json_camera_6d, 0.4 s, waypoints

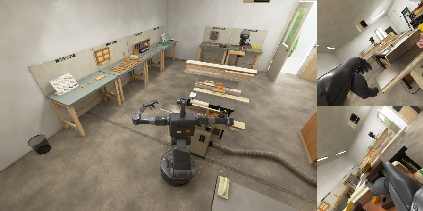R 903 90 2099, -67 -50 55, 74 -47 48, 0, tips 13 46 120, 21 46 124, 4 45 123, -13 46 121, -27 51 108. L -39 -5 2154, 44 36 82, -54 84 -8, 57, tips 15 -11 124, 21 -83 125, 4 -83 125, -13 -84 121, -27 -85 109. Base. Camera 2289, -1 -80 -59
{"right": {"position": [0.903, 0.090, 2.099], "rotation": [-0.013, -0.727, -0.686, 0.742, -0.467, 0.481], "gripper": 0.000, "thumb": [0.013, 0.046, 0.120], "index": [0.021, 0.046, 0.124], "middle": [0.004, 0.045, 0.123], "ring": [-0.013, 0.046, 0.121], "little": [-0.027, 0.051, 0.108]}, "left": {"position": [-0.039, -0.005, 2.154], "rotation": [0.718, 0.406, -0.565, -0.538, 0.839, -0.081], "gripper": 0.057, "thumb": [0.015, -0.011, 0.124], "index": [0.021, -0.083, 0.125], "middle": [0.004, -0.083, 0.125], "ring": [-0.013, -0.084, 0.121], "little": [-0.027, -0.085, 0.109]}, "base": [0.000, 0.000, 0.000]}

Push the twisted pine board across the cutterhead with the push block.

{"right": {"position": [0.846, 0.082, 2.128], "rotation": [0.065, -0.709, -0.702, 0.744, -0.434, 0.508], "gripper": 0.000, "thumb": [0.023, 0.087, 0.090], "index": [0.017, 0.018, 0.106], "middle": [0.006, 0.032, 0.115], "ring": [-0.013, 0.047, 0.121], "little": [-0.027, 0.051, 0.108]}, "left": {"position": [-0.038, -0.005, 2.155], "rotation": [0.718, 0.404, -0.566, -0.537, 0.840, -0.083], "gripper": 0.057, "thumb": [0.015, -0.011, 0.124], "index": [0.021, -0.083, 0.125], "middle": [0.004, -0.083, 0.125], "ring": [-0.013, -0.083, 0.121], "little": [-0.027, -0.085, 0.109]}, "base": [0.000, 0.000, 0.000]}
